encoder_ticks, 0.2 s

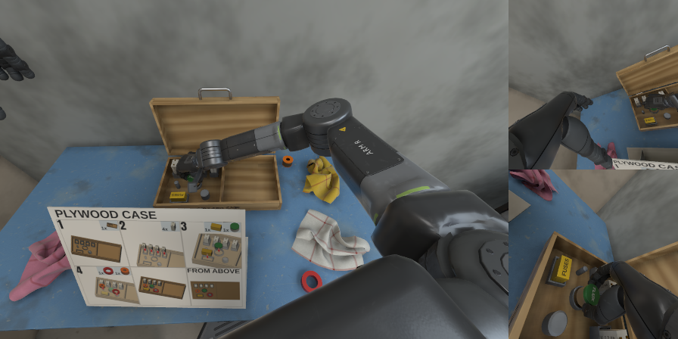R joints 80 18 -110 77 -133 29 -142, 561 10 59, 18 -4 -98, 66 75 10, 33, tips 15 23 124, 24 71 125, 7 71 125, -10 43 56, -22 42 51. L joints 101 42 -55 104 74 -110 54, 456 197 495, 0 0 -100, -100 0 0, 96, tips 15 12 123, 21 -106 124, 4 -106 125, -13 -107 122, -28 -104 102. Torso joints 342. Base. Head -22 50. Camera 70 -28 649, 59 -24 -77, -37 -93 1
2953,2250,795,2929,537,2383,436,33,15,23,124,24,71,125,7,71,125,-10,43,56,-22,42,51,3197,2523,1428,3236,2893,792,2660,96,15,12,123,21,-106,124,4,-106,125,-13,-107,122,-28,-104,102,342,0,0,2048,1798,2616

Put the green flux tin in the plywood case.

2947,2250,794,2924,533,2378,436,19,16,39,120,23,62,123,6,63,122,-10,44,56,-22,42,51,3197,2523,1428,3236,2893,792,2660,96,15,12,123,21,-106,124,4,-106,125,-13,-107,122,-28,-104,102,342,0,0,2048,1798,2616
